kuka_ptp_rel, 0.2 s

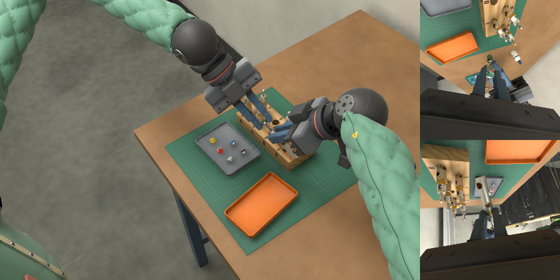R joints 96 35 -93 103 -43 63 -64, 684 62 147, -38 64 -67, -86 -52 0, 13. L joints 111 56 -103 128 90 -46 -28, 667 90 175, 35 -57 -74, 87 -9 48, 15. Torso joints 500. Camera 365 -438 869, 21 60 -77, 89 -45 -11

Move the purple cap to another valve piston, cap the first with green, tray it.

R: GRIP(0.1)
L: PTP_REL {A1 -0.29, A2 -0.01, A3 0.25, A4 -0.06, A5 0.06, A6 -0.15, A7 -23.87}
L: GRIP(9.0)
